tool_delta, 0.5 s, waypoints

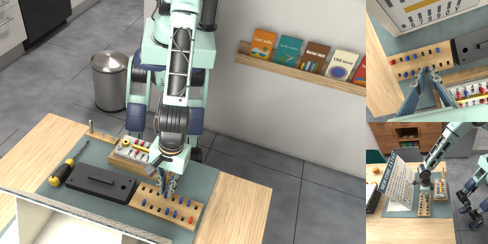R 26 807 580, 0 100 1, -94 -1 34, 13. Base. Camera 864, 6 68 73, 100 -9 0

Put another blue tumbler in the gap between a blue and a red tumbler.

R500500510500501500499 B500500500
